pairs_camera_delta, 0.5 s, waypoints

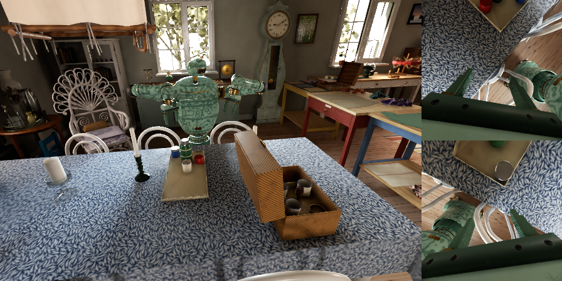R -262 -130 1340, 6 91 41, -69 33 -64, 74. L 123 -197 1360, -25 94 24, -57 -34 75, 76. Base. Camera 683, -3 -90 -44

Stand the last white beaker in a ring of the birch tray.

R: position x=+28 y=+147 z=-48 rotation rx=+1.9 ry=-0.2 rz=+1.6 | L: position x=+0 y=+0 z=+0 | base forward=+0 left=+0 turn_left=+0.0
